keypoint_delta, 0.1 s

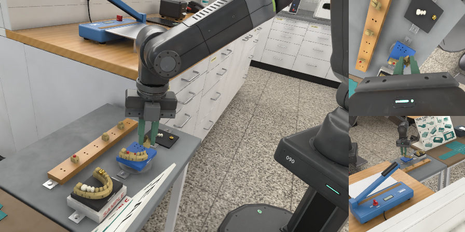R -17 354 498, 0 100 0, 99 0 17, 16. Camera 429, 7 49 87, 99 -14 0

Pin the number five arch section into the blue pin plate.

R500507500517500503484500497
